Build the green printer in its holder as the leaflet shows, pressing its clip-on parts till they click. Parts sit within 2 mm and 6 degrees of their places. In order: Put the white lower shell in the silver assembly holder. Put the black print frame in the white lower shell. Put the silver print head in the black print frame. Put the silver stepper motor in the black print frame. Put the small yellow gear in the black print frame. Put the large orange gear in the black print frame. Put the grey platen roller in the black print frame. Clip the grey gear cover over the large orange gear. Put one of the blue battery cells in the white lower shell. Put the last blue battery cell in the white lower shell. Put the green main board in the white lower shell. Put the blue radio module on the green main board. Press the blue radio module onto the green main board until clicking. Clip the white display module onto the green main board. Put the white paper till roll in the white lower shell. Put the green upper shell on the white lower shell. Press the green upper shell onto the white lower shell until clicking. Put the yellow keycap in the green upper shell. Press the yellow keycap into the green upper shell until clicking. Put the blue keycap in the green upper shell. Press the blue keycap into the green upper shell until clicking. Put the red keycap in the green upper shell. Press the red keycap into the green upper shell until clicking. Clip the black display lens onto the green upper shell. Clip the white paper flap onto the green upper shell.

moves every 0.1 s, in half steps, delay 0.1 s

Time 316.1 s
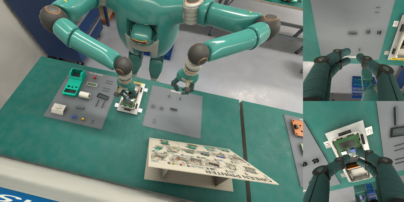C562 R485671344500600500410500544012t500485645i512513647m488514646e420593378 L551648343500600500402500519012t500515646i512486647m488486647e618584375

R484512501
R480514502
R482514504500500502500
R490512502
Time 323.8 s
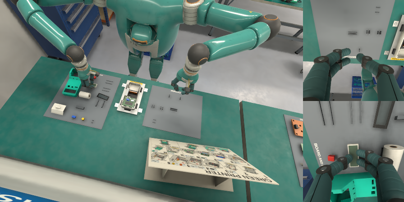C562 R429685369500600501480501402007t500490645i512514646m488514647e377595414 L551648343500600500402500519012t500515646i512486647m488486647e618584375

R500484500
R500482500
R498480500
R498480500
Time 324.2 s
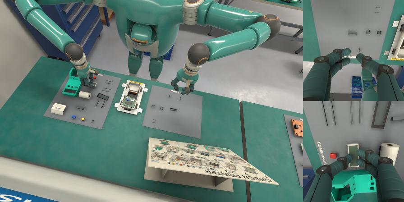C562 R429681369500600501480501402007t500490645i512514647m488514647e376593414 L551648343500600500402500519012t500515646i512486647m488486647e618584375

R500488500
hold
hold
R518494490
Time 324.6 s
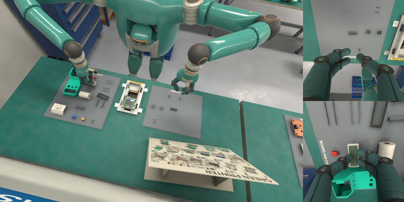C562 R428679369500600501480501402007t500490645i512514647m488514647e376592415 L551648343500600500402500519012t500515646i512486647m488486647e618584375

R539488480e521494465
R561482467e536492446
R577480458
R590478451
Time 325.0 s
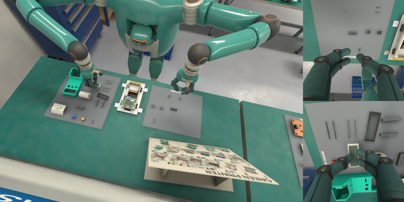C562 R439676364500600501480501402007t500490645i512514647m488514647e381591408 L551648343500600500402500519012t500515646i512486647m488486647e618584375

R601478445498502500500
R605486444
R606492442e594504428
R601496445500500500500
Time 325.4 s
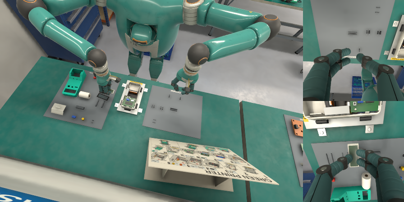C562 R461672352499600501479500402007t500490645i512514647m488514647e396592391 L551648343500600500402500519012t500515646i512486647m488486647e618584375

R597498448
R585502454
R570500461498500500500
R549506472
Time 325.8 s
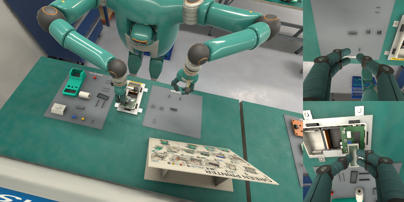C562 R481672341499600501479501402007t500490645i512514647m488514647e417595379 L551648343500600500402500519012t500515646i512486647m488486647e618584375

R531510481
R515508493
hold
R500500500
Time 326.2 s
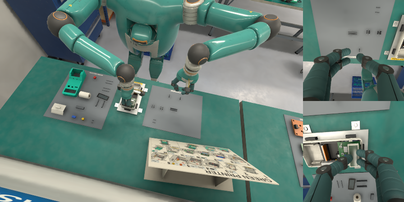C562 R487673338498600500479500402007t500490645i512514647m488514647e425597376 L551648343500600500402500519012t500515646i512486647m488486647e618584375

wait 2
R498502500
hold
R498504500
R500506500
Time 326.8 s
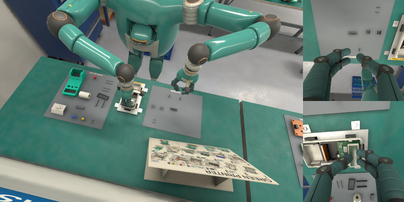C562 R487673338499600500479500402007t500490645i512514647m488514647e425597376 L551648343500600500402500519012t500515646i512486647m488486647e618584375

R500508500
R500510500
R500510500
R500508500
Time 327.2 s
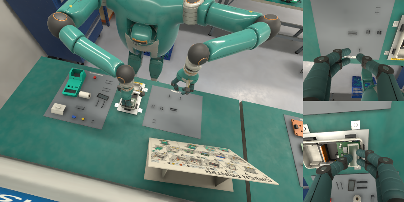C562 R487675338499600500479500402007t500490645i512514647m488514647e425598376 L551648343500600500402500519012t500515646i512486647m488486647e618584375

hold
hold
R498506500
R498510500
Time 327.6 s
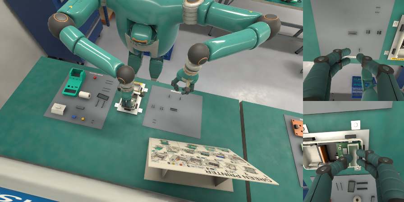C562 R487676338499600500479500402007t500490645i512514646m488514647e425598376 L551648343500600500402500519012t500515646i512486647m488486647e618584375

R500516500
R500520502
R498524502
R498528502
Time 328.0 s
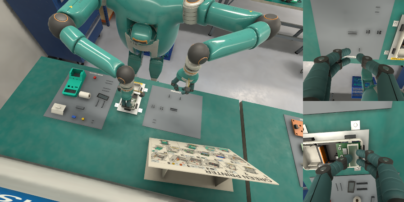C562 R487676338499600499479499402007t500490645i512514646m488514646e425599376 L551648343500600500402500519012t500515646i512486647m488486647e618584375

R498532502
R498534500
hold
R498534502
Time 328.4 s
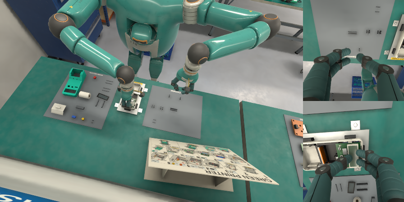C562 R487677338499600499479499402007t500489645i512513646m488513646e425599376 L551648343500600500402500519012t500515646i512486647m488486647e618584375

hold
R498532502
R498524500
R498512500
R500504502
R500496502
Rt500505498i500496499m500497499
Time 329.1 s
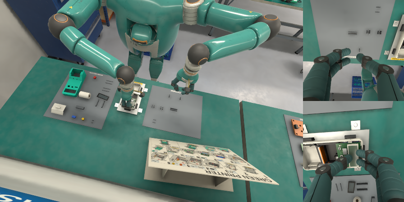C562 R487676338499600500479499402007t500489645i512513646m488513646e425599376 L551649343500600500402500519012t500515646i512486647m488486647e618584375

R500498500t500498500i500499500m500499500
Rt500494500i500501500m500501500
R500500500t500493500i500502500m500502500
hold
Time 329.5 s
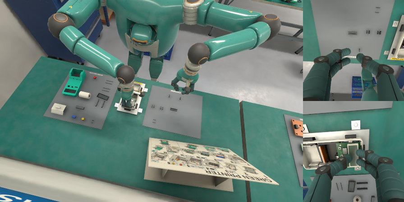C562 R487676338499600500479500402008t500488645i512514646m488514646e425598376 L551648343500600500402500519012t500515646i512486647m488486647e618584375

R500500500t500498500
R500496500
R500490500
R500484500
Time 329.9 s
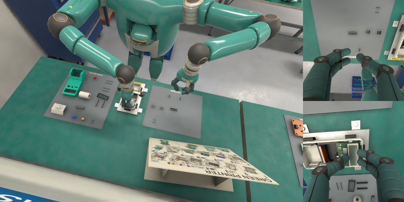C562 R487675338499600500479500402015t500483645i512516646m488516646e425598376 L551648343500600500402500519012t500515646i512486647m488486647e618584375

R500482500
R500480500
R500480500e500480502
R500488500e502484502
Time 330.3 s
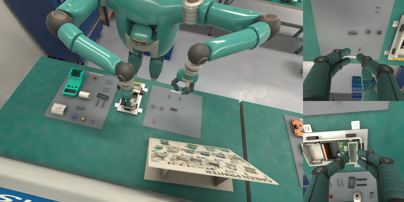C562 R487671338499600500479500402015t500483645i512516646m488516646e425596376 L551648343500600500402500519012t500515646i512486647m488486647e618584375

Re500496500
hold
hold
R480496504500516500500t500495500i500505500m500505500
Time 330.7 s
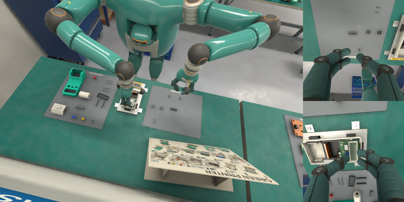C562 R487670338499600500479500402015t500483645i512516646m488516646e425594376 L551649343500600500402500519012t500515646i512486647m488486647e618584375

R459494508500532500500t500487500i500513500m500513500
R439494512502546500500t500479500i500521500m500521500
R426492515504558499500i500518500m500518500
R418492519504566501500
